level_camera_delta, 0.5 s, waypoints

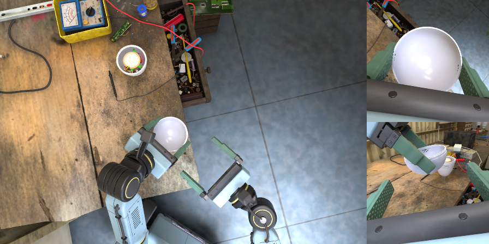R 34 816 -6, -74 0 67, 65 -23 72, 110. L -40 814 59, 50 67 55, 74 -1 -67, 86. Camera 1010, -1 99 11, 100 1 0

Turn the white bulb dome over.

R431503556500500500500 L500500500500500500490
